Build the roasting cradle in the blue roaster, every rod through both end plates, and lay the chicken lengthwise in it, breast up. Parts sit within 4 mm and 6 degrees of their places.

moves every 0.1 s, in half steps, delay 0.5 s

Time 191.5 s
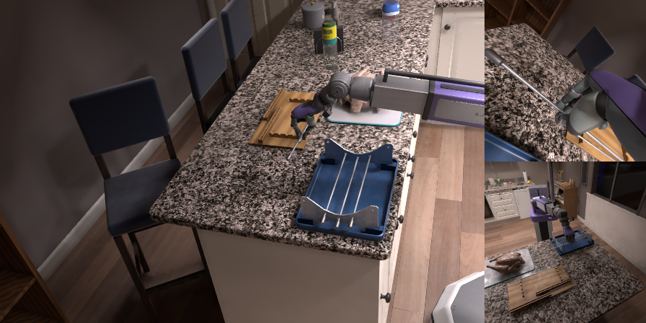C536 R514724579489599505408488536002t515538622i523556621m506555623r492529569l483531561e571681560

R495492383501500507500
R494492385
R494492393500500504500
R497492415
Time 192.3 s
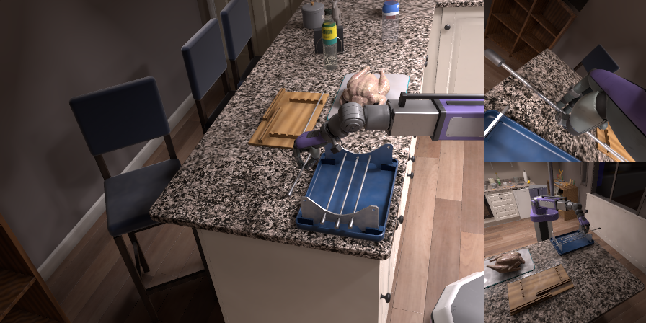C536 R511722533482598507409481536002t515538622i523556621m506555623r492529569l483531561e572682521

hold
hold
hold
R503498504
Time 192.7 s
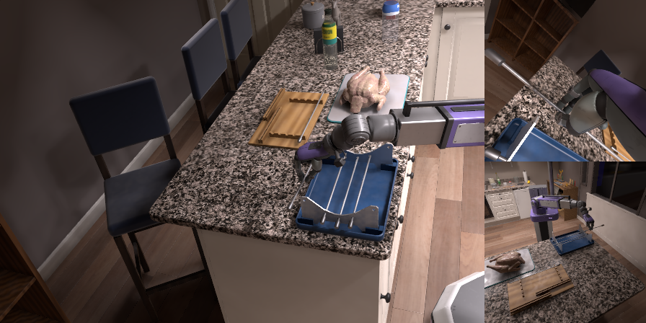C536 R511721522481598508409479535002t515538622i523556621m506555623r492529569l483531561e572682515

hold
hold
hold
R496498487
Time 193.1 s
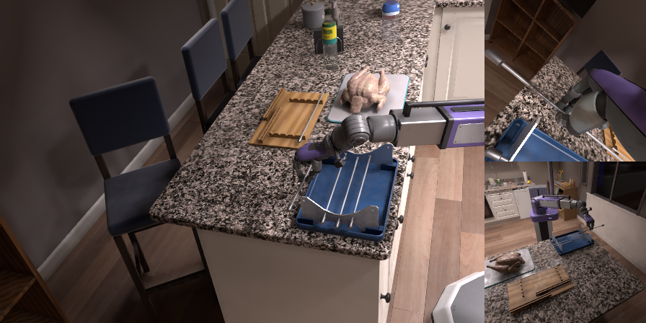C536 R511721522481598508409479535002t515538622i523556621m506555623r492529569l483531561e572682515

R488500467
R477502439
R470504419
R463504402502498501500
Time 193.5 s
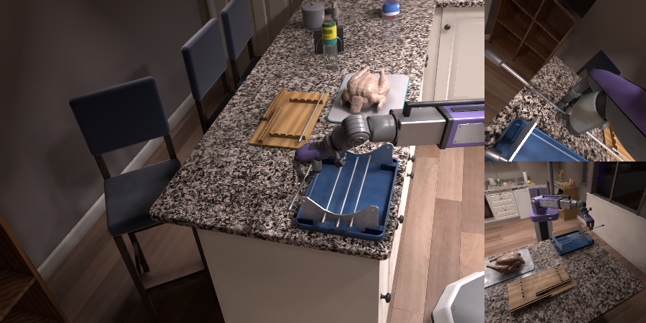C536 R511721522481598507409479535002t515538622i523556621m506555623r492529569l483531561e572682515

R460504398
R460506394
R460506394500498500500
R460506394t501506498
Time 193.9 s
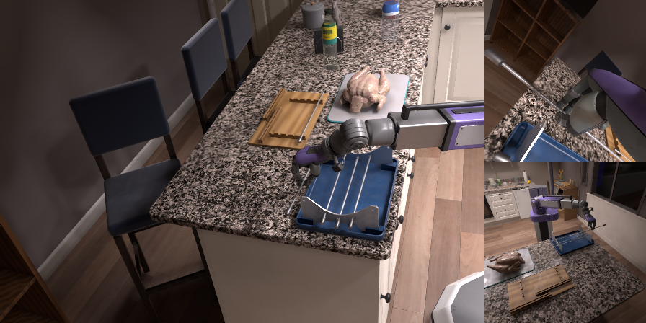C536 R508722514481598508409480535002t515538622i523556621m506555623r492529569l483531561e568682506

R459506396501498498500
R461506397500498500500
R461506397500496500500
R462510399
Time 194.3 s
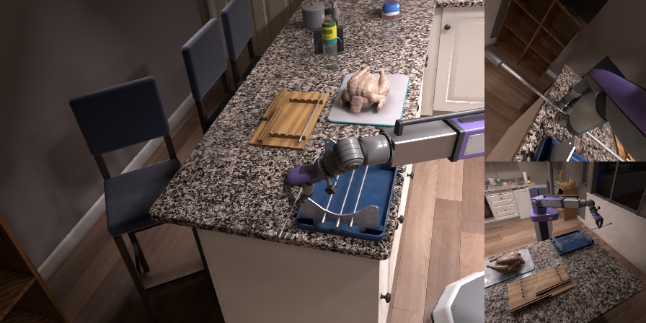C536 R500724494481598508408479534002t515538622i523556621m506555623r492529569l483531561e560683489

R464518407502498501500
R477538439
R490554475
R504556502
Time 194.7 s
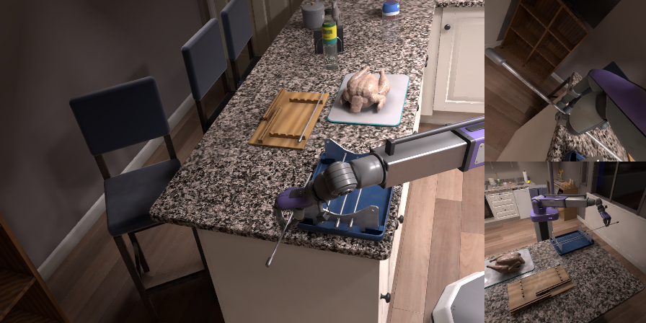C536 R493725476482598509408480533002t515538622i523556621m506555623r492529569l483531561e553684475

R507544513
R505524512
hold
hold
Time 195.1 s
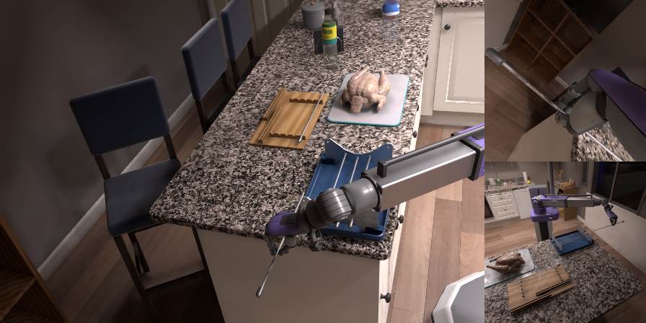C536 R486730459481598510407479532002t515538622i523556621m506555623r492529569l483531561e545688459

hold
R499494506
R496494512
R499494515
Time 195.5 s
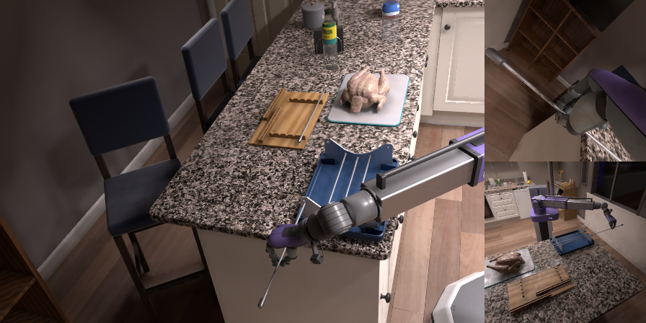C536 R486739460481598510407479532002t515538622i523556621m506555623r492529569l483531561e546696460

R503496513
R505496512
R505496512
hold
